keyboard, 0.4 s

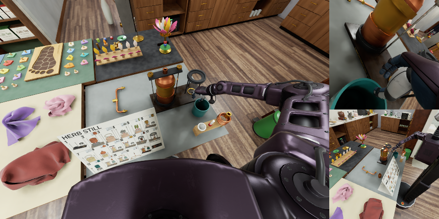R 209 598 403, 0 100 0, -76 0 65, 28, tips 12 19 104, 19 60 105, 5 59 105, -8 34 55, -18 33 50. Base. Camera 715, 0 88 47, 100 0 0

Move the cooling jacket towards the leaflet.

> f21 s2
